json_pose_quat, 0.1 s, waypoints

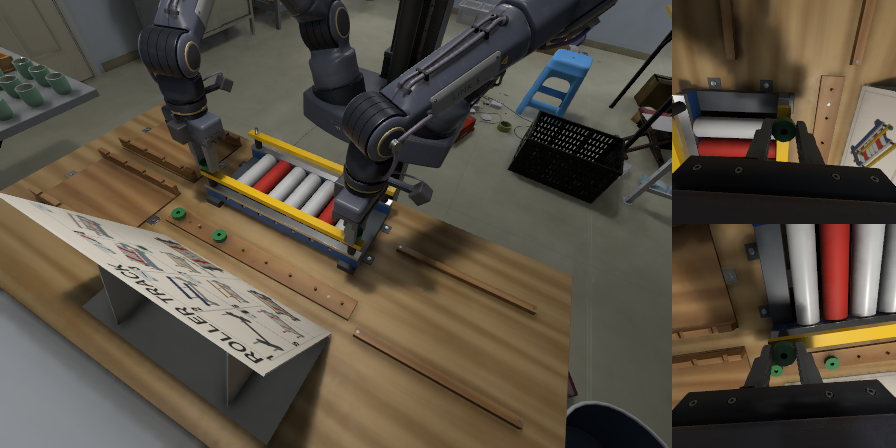R 549 -198 919, 0 0 -100, 4 100 0, 29. L 540 161 920, 0 0 -100, 100 -2 0, 29. Camera 878 279 1372, -57 -27 -77, -50 86 7
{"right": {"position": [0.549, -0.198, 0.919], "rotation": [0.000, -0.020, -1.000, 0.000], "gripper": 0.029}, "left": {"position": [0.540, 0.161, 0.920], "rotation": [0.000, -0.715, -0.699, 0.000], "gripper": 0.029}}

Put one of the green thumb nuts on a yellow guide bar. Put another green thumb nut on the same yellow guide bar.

{"right": {"position": [0.549, -0.198, 0.913], "gripper": 0.000}, "left": {"position": [0.540, 0.161, 0.914], "gripper": 0.000}}
